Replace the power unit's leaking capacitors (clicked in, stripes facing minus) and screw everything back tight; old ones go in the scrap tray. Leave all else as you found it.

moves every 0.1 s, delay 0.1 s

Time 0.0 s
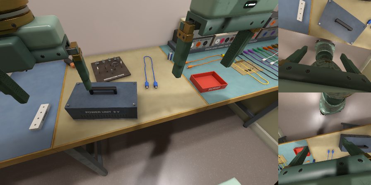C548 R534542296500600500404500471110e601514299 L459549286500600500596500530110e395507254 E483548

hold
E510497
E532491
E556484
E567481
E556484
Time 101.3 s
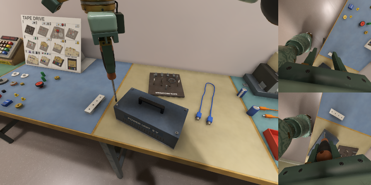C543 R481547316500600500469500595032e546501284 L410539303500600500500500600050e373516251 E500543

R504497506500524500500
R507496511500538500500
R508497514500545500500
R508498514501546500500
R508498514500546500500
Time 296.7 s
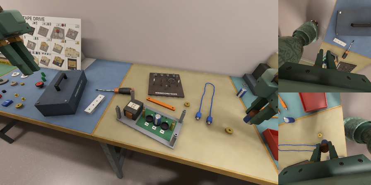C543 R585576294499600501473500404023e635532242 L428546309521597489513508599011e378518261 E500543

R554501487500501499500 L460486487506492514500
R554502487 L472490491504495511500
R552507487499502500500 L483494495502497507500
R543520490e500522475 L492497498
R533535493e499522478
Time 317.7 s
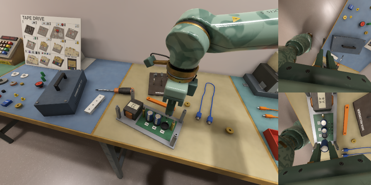C543 R525579304500600500535500594023e594514284 L410539303500600500500500600011e374513249 E500543

R500512500
R500522500
R501528501
R501531501
R500528500
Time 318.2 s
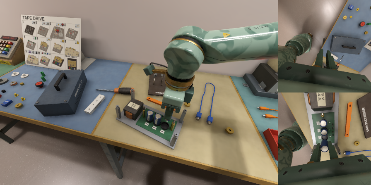C543 R525587305500600500535500594023e594518286 L410539303500600500500500600011e374513249 E500543

R500521499
R500514499
R501509500
R500506500
hold
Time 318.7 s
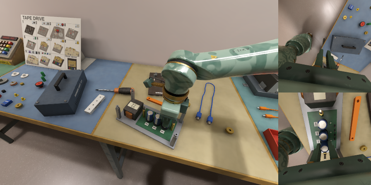C543 R525597304499600500535500594023e594524288 L410539303500600500500500600011e374513249 E500543

R501503500
hold
hold
R501503500
R501506500
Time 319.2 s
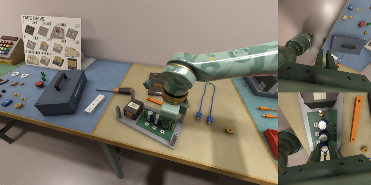C543 R525599305499600500535501594023e594525289 L410539303500600500500500600011e374513249 E500543

R501507500
R501510500
hold
hold
R501506500
R501503500
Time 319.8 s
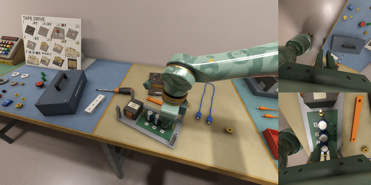C543 R525599305499600500535500594023e594525289 L410539303500600500500500600011e374514250 E500543

R501500500
R501498500
R501497500
hold
hold
R501498500500500499513
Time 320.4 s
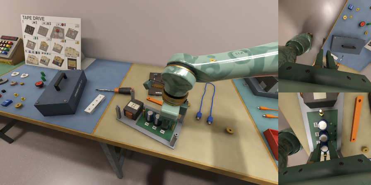C543 R525599304499600500535500594023e594525289 L410539303500600500500500600011e374513249 E500543

R501499500
R501500500
hold
hold
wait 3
R500493499
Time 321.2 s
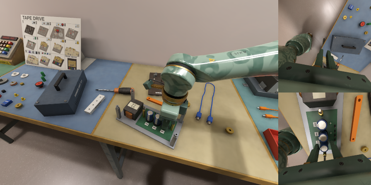C543 R525599305500600500535500594036e594525289 L410539303500600500500500600011e374513249 E500543

R500484499
R500470501
R500460505500501500496
R500461519500503500500
R500470535500505500500
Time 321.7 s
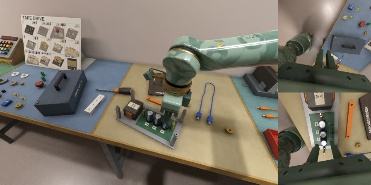C543 R525588306500600500536500593036e594519287 L410539303500600500500500600011e374513249 E500543

R500483547500507500500
R500496552500507500500
R500514548500507500500
R500528540501506500500
R500538525501504500500
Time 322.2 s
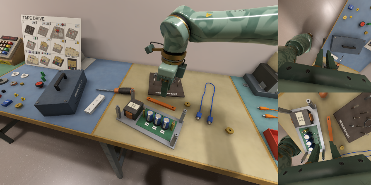C543 R525582328500600499546501589032e586518290 L410539303500600500500500600011e374513249 E500543

R501539510
R501531502
R500518500
R500508499
hold
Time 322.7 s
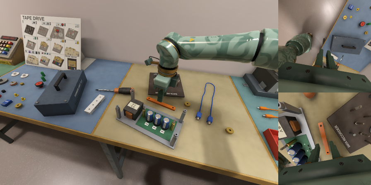C543 R525598335500600500549500587032e583527293 L410539303500600500500500600011e374513249 E500543

hold
hold
R500504500
R500510500500500500495
R500515500
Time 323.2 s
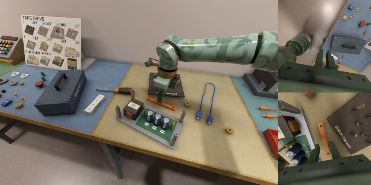C543 R525599335500600500549500587032e583528293 L410539303500600500500500600011e374513249 E500543

R500516501
R500514501
R501510500
hold
R500501499
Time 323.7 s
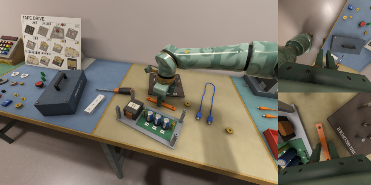C543 R525607335500600500549500587027e583532294 L410539303500600500500500600011e374513249 E500543

hold
R500499499500500500473
hold
hold
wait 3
R500493500
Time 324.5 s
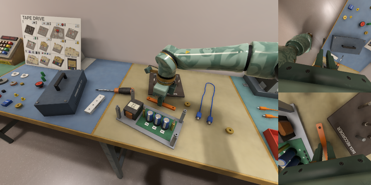C543 R525607335500600500549500587014e583532294 L410539303500600500500500600011e374513249 E500543

R500484500
R500471499
R500460498
R498452494
R496452487
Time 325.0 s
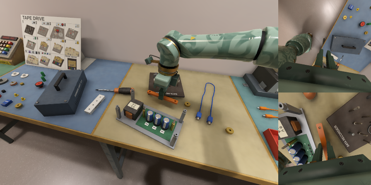C543 R525594335500600500549500587014e583526293 L410539303500600500500500600011e374513249 E500543

R491465472
R487481458
R484494451
R484500450
R485503453
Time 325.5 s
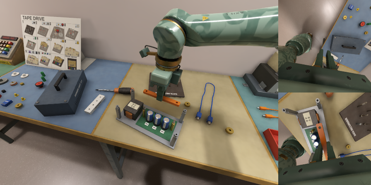C543 R519581317500600501549499587014e586516289 L410539303500600500500500600011e374513249 E500543

R487503459499501500500
R491503471
R494502483
R497501492
hold
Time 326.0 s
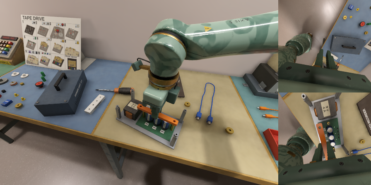C543 R514582302500600500550500587014e585516289 L410539303500600500500500600011e374513249 E500543

hold
hold
R503501506
R506504512
R509507517500499500500
R509509517
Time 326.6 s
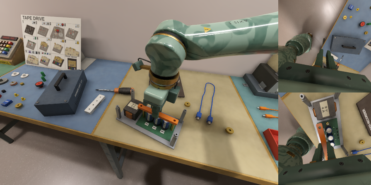C543 R515583304500600500550500587014e586517289 L410539303500600500500500600011e374513249 E500543

R506510511
R503510504
R501508500
R500506499
R500503500
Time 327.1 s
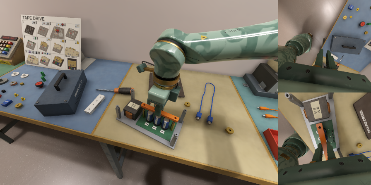C543 R518588309500600500549500587014e587520290 L410539303500600500500500600011e374513249 E500543

hold
hold
hold
R500503499
R500507499
R500509499
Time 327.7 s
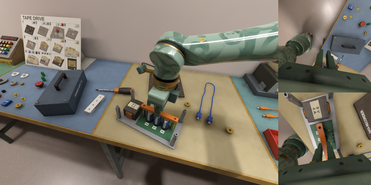C543 R518590309500600500549500587014e587521290 L410539303500600500500500600011e374513249 E500543

R500508500500500500517
R500505500
hold
hold
R500499499
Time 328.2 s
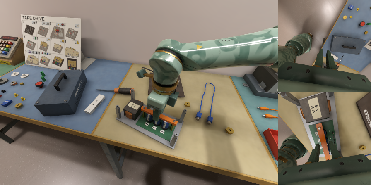C543 R518593309500600500549500587031e587523291 L410539303500600500500500600011e374513249 E500543

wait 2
R500492500
R501484500500499500508
R505472502500495500500
R512466506500489500500
R525474515500477500500
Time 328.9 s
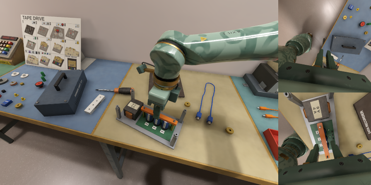C543 R518589309500600500548500588039e588519289 L410539303500600500500500600011e374513249 E500543

R536488523500465500500
R543497528500459500500
R544499529501458500500e520497488
R544500528501458500500
R542502527501458500500
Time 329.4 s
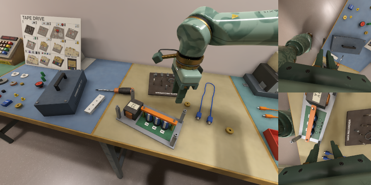C543 R537580321499600500489500599039e598515283 L410539303500600500500500600011e374513249 E500543

R538515525501462500500
R532527522501468499500
R521536513500480499500
R508537505
R501529501501498500500
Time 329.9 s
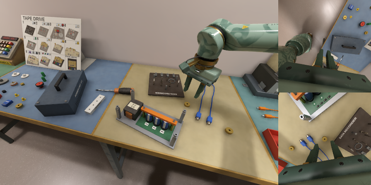C543 R555591333499600499435500576039e604521281 L410539304500600500500500600011e374514249 E500543

R499517500
R500507499
hold
hold
hold
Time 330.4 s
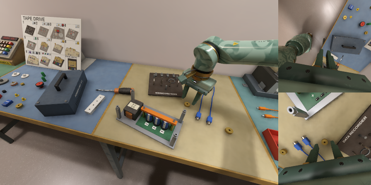C543 R555600333499600500434499575039e605526283 L410540304500600500500500600011e374514249 E500543

hold
hold
R500498500
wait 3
R500504500
R501509500500500500494
R501515500
